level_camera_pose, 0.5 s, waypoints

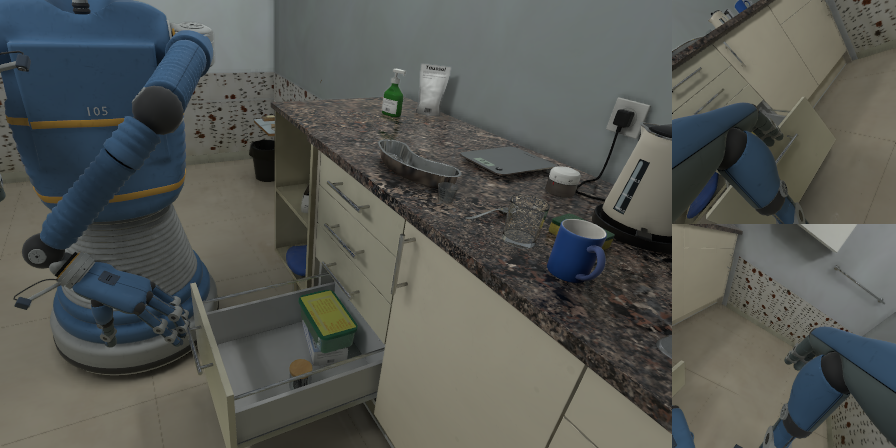R -589 391 672, 0 100 0, 39 0 -92, 154, tips 26 -17 196, 37 167 198, 7 168 200, -22 168 194. L -437 825 831, 21 98 8, -98 20 6, 154, tips 27 17 196, 37 -167 198, 7 -168 200, -22 -169 194. Camera 1264, 3 48 87, 100 -7 0
R353598418500600500539500408154t500500500i500500500m500500500r500500500 L391706458521598508402520506154t500500500i500500500m500500500r500500500

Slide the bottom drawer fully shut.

L384729454520598506402520508154m500499500
